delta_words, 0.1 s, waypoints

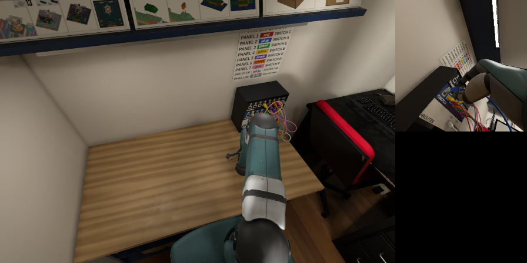R 265 760 695, 25 30 92, 2 -95 30, 2, tips 14 34 124, 18 55 126, 6 45 62. Base. Head -15 49. Camera 1725, 0 75 66, 100 0 0

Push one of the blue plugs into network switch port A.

R right 40 away 30 tipaway 8 cw 5 tipright 8 close 1t502514495i501486495m500500500 B500500500
